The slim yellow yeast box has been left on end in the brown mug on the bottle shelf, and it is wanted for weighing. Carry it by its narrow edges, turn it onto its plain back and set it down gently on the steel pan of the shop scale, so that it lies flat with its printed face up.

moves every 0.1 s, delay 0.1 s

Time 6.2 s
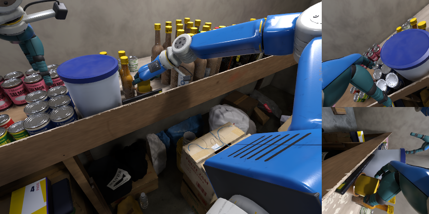C539 R481578395465571561413500451041t515508624i516585626m506544574e577516328 L422544346500600500564500423096t515512623i521394624m504394625e398523258 E460539

Rt500502500i500497500
Rt501509499i501489499m500500497
Rt502517497i502482497
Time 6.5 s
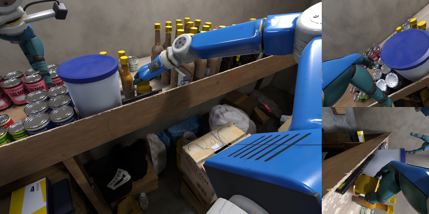C539 R481578395465571561413500451033t515513625i515579626m506544574e577516328 L422544346500600500564500423096t515512623i521394624m504394625e398523258 E460539

Rt502518497m500500497
Rt501521496i502479496m500500497
Rm500500497
Rm500500497
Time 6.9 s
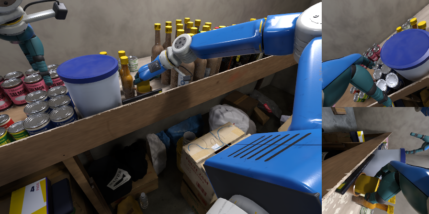C539 R481578395465571561413500451032t515514624i516578626m506544571e577516328 L422544346500600500564500423096t515512623i521394624m504394625e398523258 E460539

Rm500500497
hold
Rm500500497
hold
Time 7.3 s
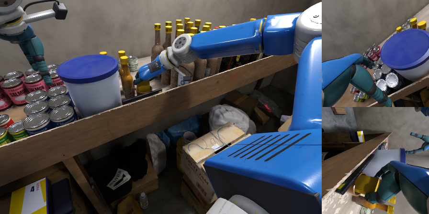C539 R481578395465571561413500451032t515514624i516578626m506544567e577516328 L422544346500600500564500423096t515512623i521394624m504394625e398523258 E460539

Rm500500497
R500498499
hold
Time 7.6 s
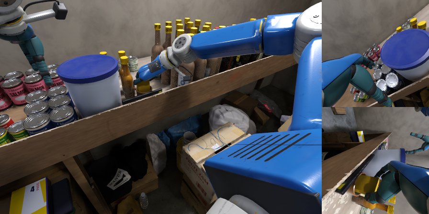C539 R481578395465571561413500451032t515514624i516578626m506544565e577516328 L422544346500600500564500423096t515512623i521394624m504394625e398523258 E460539

Rm500501499
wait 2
R500487498
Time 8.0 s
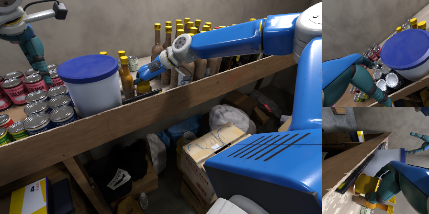C539 R481578395465571561413500451032t515514624i516578626m506544563e577516328 L422544346500600500564500423096t515512623i521394624m504394625e398523258 E460539

R500475498 L499499496
R500464498 L496498487
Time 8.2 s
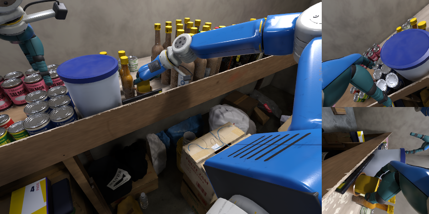C539 R481576395465571561413500451032t515514624i516578626m506545563e577516328 L422544346500600500564500423096t515512623i521394624m504394625e398523258 E460539

R500460498 L491498475
R499457497 L487498463
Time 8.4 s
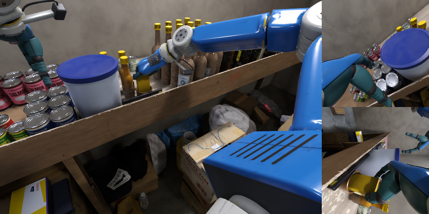C539 R481570395465571561413500451032t515514624i516578626m506545563e578514327 L421544345500600500564500423096t515512623i521394624m504394625e396523256 E460539

R499457496 L483499454
R499456496 L481498449
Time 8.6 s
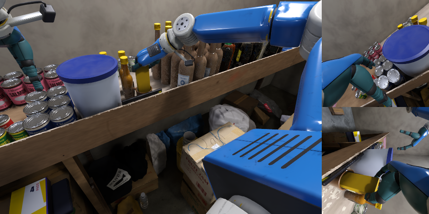C539 R481562395465571561413500451032t515514624i516578626m506545563e578513326 L419544338500600500564500423096t515512623i521394624m504394625e391524252 E460539

R501454496 L481498447
R507454486501498500500 L481498447e476496453
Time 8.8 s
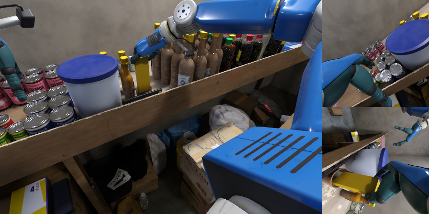C539 R481553395465571561413500451032t515514624i516578626m506545563e578511325 L415544328500600500564500423096t515512623i521394624m504394625e385525244 E460539

R515458474500497500500 L481499447e480490448
R522470462500496500500 L483498446e483494448
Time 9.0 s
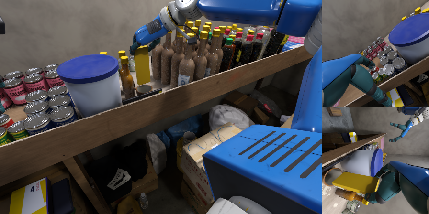C539 R481546394465571561413500450032t515514624i516578626m506545563e580511323 L412544321500600500564500423096t515512623i521394624m504394625e380525235 E460539

R527482454500495500500 L483498446e485501448
R527491450500494500500 L482498448
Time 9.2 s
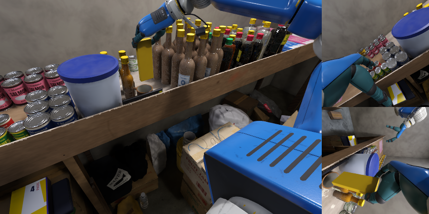C539 R486537386463571560415500448032t515514624i516578626m506545563e586514322 L408544308500600501564500423096t515512623i521394624m504394625e377523224 E460539

R526495449500494500500e529548495 L481499450
R524497451500494500500 L483499454
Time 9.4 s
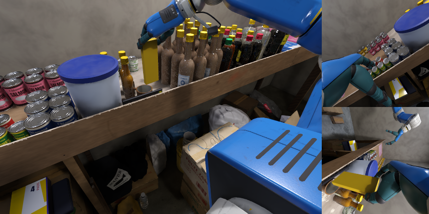C539 R490536379461571559416500445032t515514624i516578626m506545563e593524321 L405544300500600501564501423096t515512623i521394624m504394625e374524213 E460539

R522498454499494500500 L485499460
R517498460499495500500 L489499469
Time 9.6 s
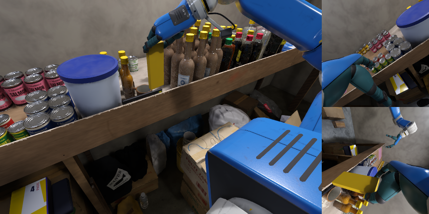C539 R495535369459570558419500442032t515514624i516578626m506545563e598534320 L401544290500600500564500423096t515512623i521394624m504394625e373525202 E460539

R513499470500496499500 L492499478
R507500483 L495499488
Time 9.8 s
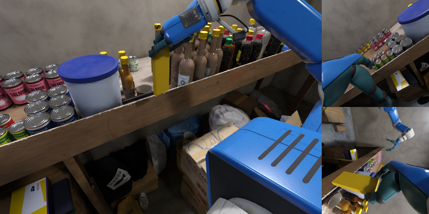C539 R500535359456570556421500438032t515514624i516578626m506545563e601541319 L398544281500600500564500423096t515512623i521394624m504394625e373525194 E460539

L498499496
R500499499
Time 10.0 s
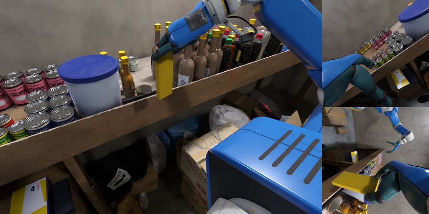C539 R502535355455570555423501437032t515514624i516578626m506545563e602544319 L396544278500600500564500423096t515512623i521394624m504394625e374525191 E460539

hold
hold
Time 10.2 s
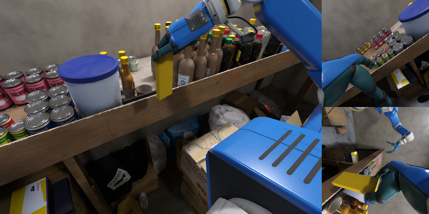C539 R502535355455570555423501437032t515514624i516578626m506545563e602544318 L396544278500600500564500423096t515512623i521394624m504394625e374525191 E460539

hold
hold
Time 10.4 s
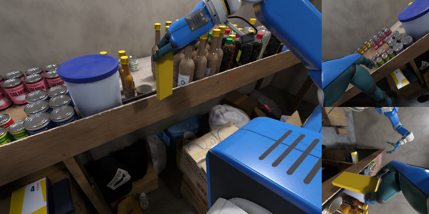C539 R502535355455571555423500437032t515514624i516578626m506545563e602544318 L397544278500600500564500423096t515512623i521394624m504394625e374525191 E460539

L500498497
L500497496
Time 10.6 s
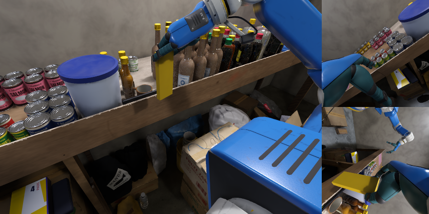C539 R502535355455571555423500437032t515514624i516578626m506545563e602544318 L397544278500600500564500423096t515512623i521394624m504394625e374525191 E460539

hold
hold
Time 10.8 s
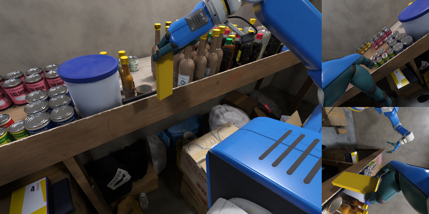C539 R502535355455571555423500437032t515514624i516578626m506545563e602544318 L397544278500600500564500423096t515512623i521394624m504394625e374525190 E460539

hold
B499499499
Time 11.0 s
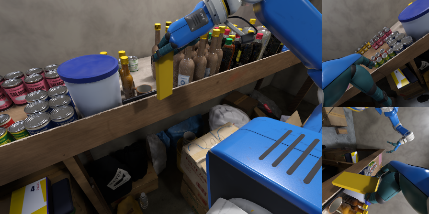C539 R502535355455571555423500437032t515514624i516578626m506545563e602544318 L397543278500600500564500423096t515512623i521394624m504394625e374525190 E460539

B494496492
R501498498 L501499499 B485490479
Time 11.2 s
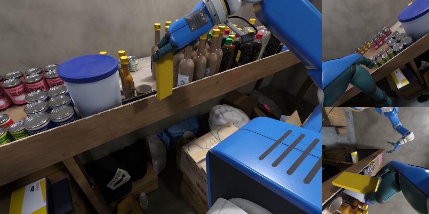C539 R502535355455571555423501437032t515514624i516578626m506545563e602544319 L397543278500600500564500423096t515512623i521394624m504394625e374525190 E460539

B474483465
B464476453
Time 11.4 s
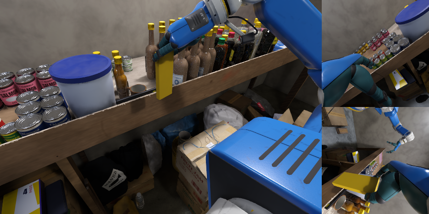C539 R502535354456571555423501437032t515514624i516578626m506545563e602544320 L397544278501600500564499423096t515512623i521394624m504394625e376525189 E460539

B455472443
L511495500 B450469435
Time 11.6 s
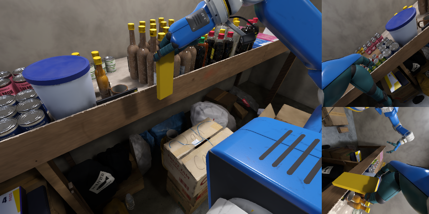C539 R503535354456571555423501437032t515514624i516578626m506545563e606544319 L398544278501600500564499423096t515512623i521394624m504394625e377525191 E460539

B446467430
R500498497500500500500 B445467428
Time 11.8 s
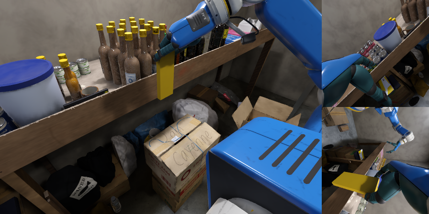C539 R503535355455571555423500437032t515514624i516578626m506545563e596544321 L397543278500600500564500423096t515512623i521394624m504394625e371525187 E460539

B447469430
B449470434
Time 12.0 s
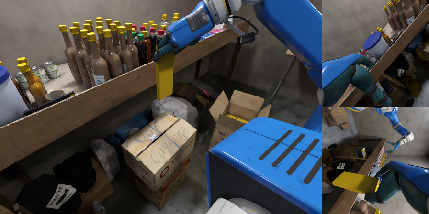C539 R502535354455571555423500437032t515514624i516578626m506545563e601544317 L397543278500600499564500423096t515512623i521394624m504394625e373525189 E460539

B455473442
B463477450
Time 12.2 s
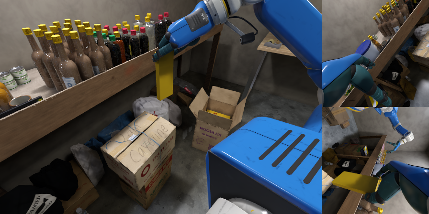C539 R502535354455571555423500437032t515514624i516578626m506545563e595544320 L396543278500600499564500423096t515512623i521394624m504394625e370525187 E460539

B473482462
B483488477
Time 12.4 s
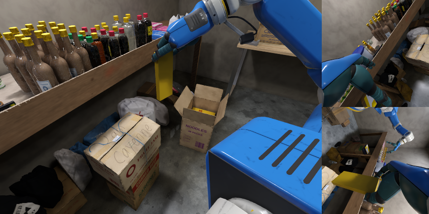C539 R501535354455570555423500436032t515514624i516578626m506545563e596544320 L396543277500600500564500423096t515512623i521394624m504394625e370525188 E460539

B493495490
B500498495
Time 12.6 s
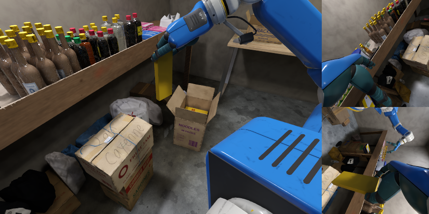C539 R501535354455570555423500437032t515514624i516578626m506545563e598543318 L395543277499600500564500423096t515512623i521394624m504394625e371525189 E460539

B504498491
B505495485
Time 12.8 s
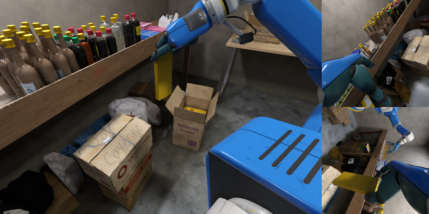C539 R501535354455571555423500437032t515514624i516578626m506545563e601543318 L396543277500600500564500423096t515512623i521394624m504394625e373525188 E460539

B506493478
B508490472
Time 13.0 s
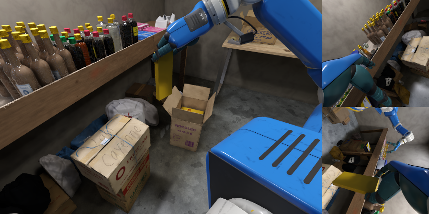C539 R502535354456571555423501437032t515514624i516578626m506545563e602543319 L396544278501600500564499423096t515512623i521394624m504394625e376525189 E460539

B510489465
B511487459
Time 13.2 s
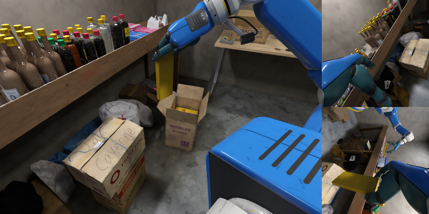C539 R502535355455571555423500437032t515514624i516578626m506545563e601544319 L397543278500600500564500423096t515512623i521394624m504394625e374525189 E460539

B512485453
B513484449
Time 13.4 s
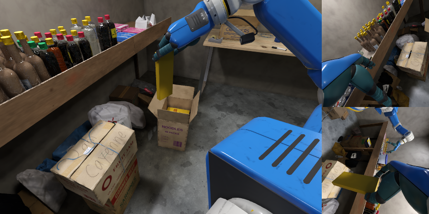C539 R502535355455571555423500437032t515514624i516578626m506545563e602544318 L397543278500600500564500423096t515512623i521394624m504394625e374525191 E460539

B515482443
B516480437
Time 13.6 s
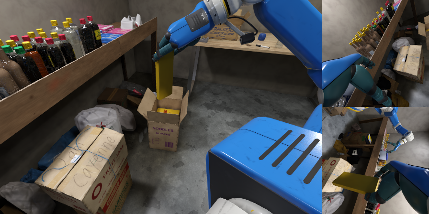C539 R502535355455571555423500437032t515514624i516578626m506545563e602544318 L397543278500600500564500423096t515512623i521394624m504394625e374525190 E460539

B517479433
B517478430
